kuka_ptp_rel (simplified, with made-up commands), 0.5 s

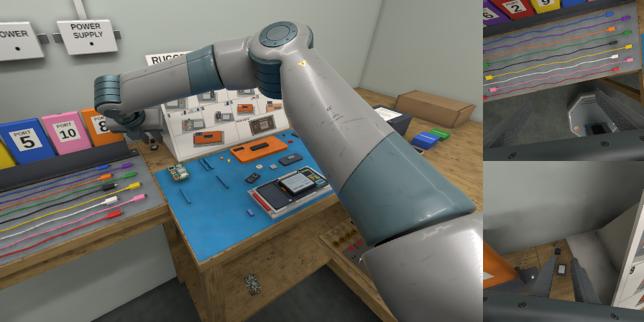R joints 112 12 -116 80 72 -73 -85, 825 -99 30, 62 -26 -74, -39 -92 0, 30. L joints 145 35 -123 92 132 -94 45, 554 250 226, 0 0 -100, 0 -100 0, 128. Torso joints 462. Base. Head -28 34. Camera 133 -41 384, 73 -39 -56, -47 -88 0

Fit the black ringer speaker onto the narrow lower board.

R: PTP_REL {A1 -0.39, A2 -0.03, A3 -0.06, A4 0.07, A5 -0.35, A6 0.00, A7 0.31}
R: GRIP(14.3)
